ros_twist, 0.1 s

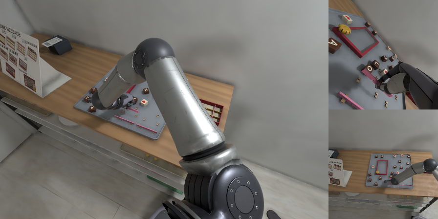R 549 -269 858, 2 -8 -100, 24 -97 9, 0, tips 13 34 105, 14 45 106, 6 37 56, -8 34 50. Base. Head -46 52. Camera 103 -56 1426, 43 -45 -78, -72 -70 0

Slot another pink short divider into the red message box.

twist: {linear: {x: 0.000, y: 0.000, z: 0.000}, angular: {x: 0.00, y: 0.00, z: 0.00}}
gripper: {position: 0.000}
thumb: {thumb_x: 0.000, thumb_y: 0.000, thumb_z: 0.000}
index: {index_x: 0.000, index_y: 0.000, index_z: 0.000}
middle: {middle_x: 0.000, middle_y: 0.000, middle_z: 0.000}
ring: {ring_x: 0.000, ring_y: 0.000, ring_z: 0.000}
cmd_vel: {linear: {x: 0.000, y: 0.000}, angular: {z: 0.00}}
head: {pan: 0.00, tilt: 0.00}
